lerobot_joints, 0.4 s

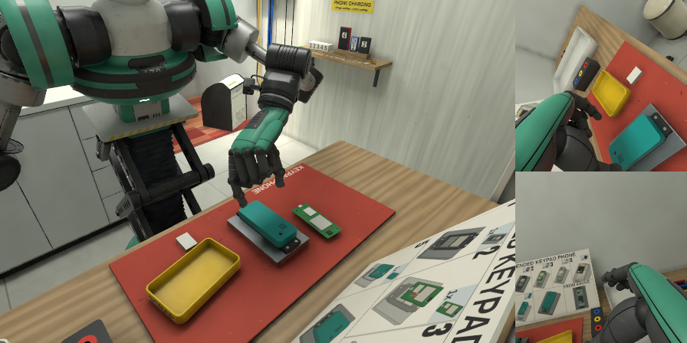R joints 2 29 54 139 78 -78 37, 406 -345 274, 51 66 -55, 86 -39 33, 96, tips 15 -12 123, 21 106 124, 4 106 125, -13 107 122, -28 104 102. L joints 66 29 -50 101 69 -73 -39, 542 9 112, 34 2 -94, -4 100 1, 46, tips 15 -5 125, 15 -88 126, 6 -44 75, -10 -41 66, -22 -39 60. Torso joints 212. Base. Camera 871 -253 425, -66 51 -55, 61 79 0
{"right_j1.pos": 2.5, "right_j2.pos": 28.6, "right_j3.pos": 54.4, "right_j4.pos": 139.3, "right_j5.pos": 77.7, "right_j6.pos": -77.8, "right_j7.pos": 37.5, "right_grip.pos": 100, "right_thumb_x.pos": 15.0, "right_thumb_y.pos": -12.0, "right_thumb_z.pos": 123.1, "right_index_x.pos": 21.1, "right_index_y.pos": 105.6, "right_index_z.pos": 124.2, "right_middle_x.pos": 4.0, "right_middle_y.pos": 106.3, "right_middle_z.pos": 125.3, "right_ring_x.pos": -12.5, "right_ring_y.pos": 106.7, "right_ring_z.pos": 121.6, "right_little_x.pos": -28.1, "right_little_y.pos": 104.4, "right_little_z.pos": 102.2, "left_j1.pos": 66.5, "left_j2.pos": 29.5, "left_j3.pos": -50.3, "left_j4.pos": 100.5, "left_j5.pos": 69.0, "left_j6.pos": -73.5, "left_j7.pos": -39.1, "left_grip.pos": 48, "left_thumb_x.pos": 15.3, "left_thumb_y.pos": -5.1, "left_thumb_z.pos": 124.6, "left_index_x.pos": 15.3, "left_index_y.pos": -88.0, "left_index_z.pos": 125.7, "left_middle_x.pos": 6.0, "left_middle_y.pos": -43.9, "left_middle_z.pos": 74.5, "left_ring_x.pos": -9.7, "left_ring_y.pos": -40.5, "left_ring_z.pos": 65.9, "left_little_x.pos": -21.7, "left_little_y.pos": -39.1, "left_little_z.pos": 59.5, "t1.pos": 211.8, "forward.pos": 0.0, "left.pos": 0.0, "turn_left.pos": 0.0}

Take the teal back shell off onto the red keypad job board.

{"right_j1.pos": 2.5, "right_j2.pos": 28.6, "right_j3.pos": 54.5, "right_j4.pos": 139.2, "right_j5.pos": 77.7, "right_j6.pos": -77.8, "right_j7.pos": 37.5, "right_grip.pos": 100, "right_thumb_x.pos": 14.9, "right_thumb_y.pos": -12.0, "right_thumb_z.pos": 123.1, "right_index_x.pos": 21.1, "right_index_y.pos": 105.6, "right_index_z.pos": 124.3, "right_middle_x.pos": 3.9, "right_middle_y.pos": 106.3, "right_middle_z.pos": 125.3, "right_ring_x.pos": -12.6, "right_ring_y.pos": 106.7, "right_ring_z.pos": 121.6, "right_little_x.pos": -28.2, "right_little_y.pos": 104.3, "right_little_z.pos": 102.2, "left_j1.pos": 62.4, "left_j2.pos": 30.4, "left_j3.pos": -51.7, "left_j4.pos": 99.7, "left_j5.pos": 65.9, "left_j6.pos": -69.2, "left_j7.pos": -39.7, "left_grip.pos": 48, "left_thumb_x.pos": 15.2, "left_thumb_y.pos": -4.8, "left_thumb_z.pos": 124.8, "left_index_x.pos": 15.4, "left_index_y.pos": -88.3, "left_index_z.pos": 125.8, "left_middle_x.pos": 6.0, "left_middle_y.pos": -43.9, "left_middle_z.pos": 74.6, "left_ring_x.pos": -9.7, "left_ring_y.pos": -40.6, "left_ring_z.pos": 66.0, "left_little_x.pos": -21.6, "left_little_y.pos": -39.1, "left_little_z.pos": 59.6, "t1.pos": 211.7, "forward.pos": 0.0, "left.pos": 0.0, "turn_left.pos": 0.0}
